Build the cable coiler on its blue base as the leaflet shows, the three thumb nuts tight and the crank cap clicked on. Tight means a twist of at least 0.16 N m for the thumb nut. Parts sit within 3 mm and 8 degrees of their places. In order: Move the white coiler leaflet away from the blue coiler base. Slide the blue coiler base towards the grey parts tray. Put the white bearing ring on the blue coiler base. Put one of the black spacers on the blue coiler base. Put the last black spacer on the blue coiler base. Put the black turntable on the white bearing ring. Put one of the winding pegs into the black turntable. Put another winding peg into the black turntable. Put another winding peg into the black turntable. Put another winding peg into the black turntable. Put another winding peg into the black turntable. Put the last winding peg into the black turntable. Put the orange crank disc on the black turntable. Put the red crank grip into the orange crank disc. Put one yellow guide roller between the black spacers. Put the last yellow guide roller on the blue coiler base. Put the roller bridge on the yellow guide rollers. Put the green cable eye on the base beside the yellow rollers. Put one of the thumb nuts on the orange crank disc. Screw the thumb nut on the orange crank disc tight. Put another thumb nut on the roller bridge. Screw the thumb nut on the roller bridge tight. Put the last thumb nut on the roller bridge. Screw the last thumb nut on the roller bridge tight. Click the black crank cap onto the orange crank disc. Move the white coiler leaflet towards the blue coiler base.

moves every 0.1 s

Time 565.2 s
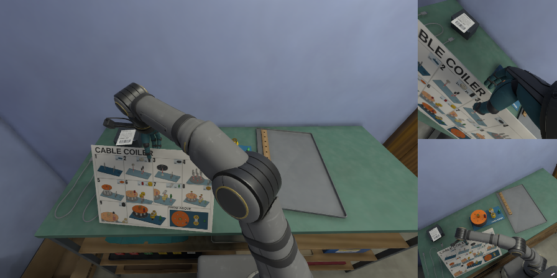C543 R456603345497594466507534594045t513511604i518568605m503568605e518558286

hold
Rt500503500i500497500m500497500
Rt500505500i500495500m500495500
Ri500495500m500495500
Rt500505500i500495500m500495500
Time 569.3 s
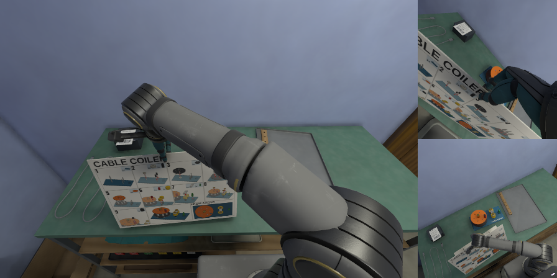C543 R473590329501598481495519598000t513532605i518542605m505543605e536547262

R525499507500496500500
R522499506500496500500
R517498505
R513498504
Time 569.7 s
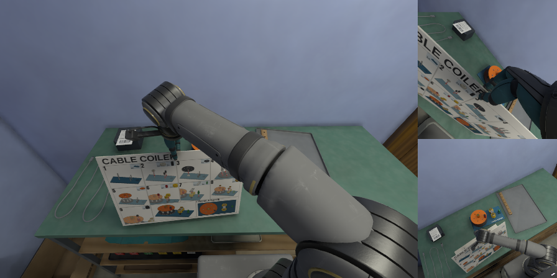C543 R479590331502598481491519598000t513532605i518542605m505543605e539547259

R509499503500499500500t505528486i497482491
hold
R503499501
hold
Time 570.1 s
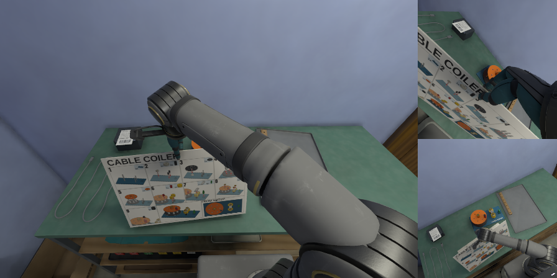C543 R481590331502598481491519598000t514533605i518542605m505543605e540546258

hold
R500499501
R499501502
R498503503
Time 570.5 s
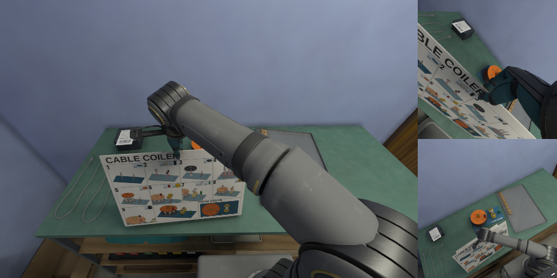C543 R481590331502598481491519598000t514533605i518542605m505543605e539546258

R496505505
R495508506
R494510507
R495511508499500500500
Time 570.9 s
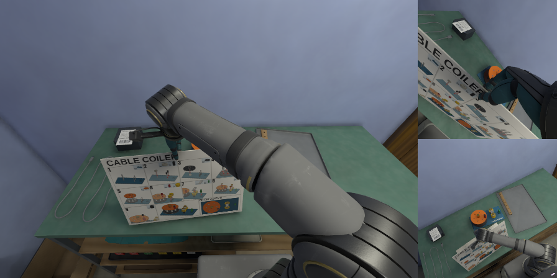C543 R479593333502598481491519598000t514533605i518542605m505543605e538547260

R497511510498500500500
R499509514497500500500
R500507518497500500500
R500506520496500500500
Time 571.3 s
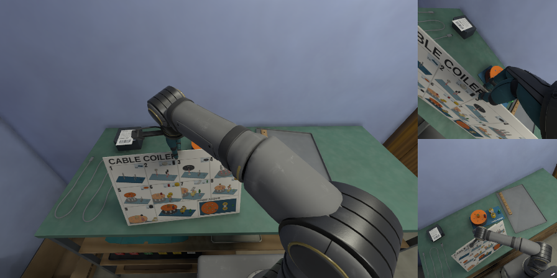C543 R478596337502598478491522597000t514533605i518542605m505543605e536547264

R499506521496500500500
R499507521496500500500
R499507521496500500500
R499508520496500500500
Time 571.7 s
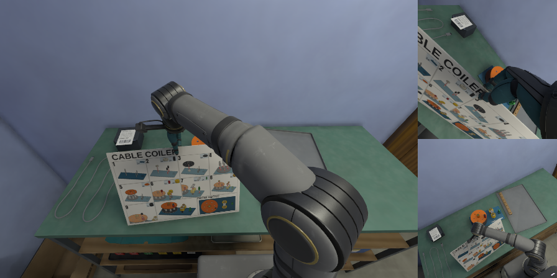C543 R477598343502596474491526596000t514533605i518542605m505543605e533548270

R500509520496500500500
R500509519496500499500
R500509518496500499500
R500508516
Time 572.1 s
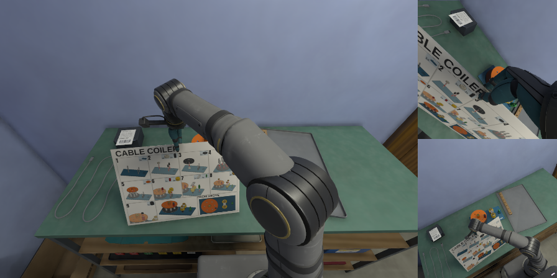C543 R477601349503595469491531595000t514533605i518542605m505543605e529551276

R500507513498500500500
R500505509
R500504506499500500500
hold
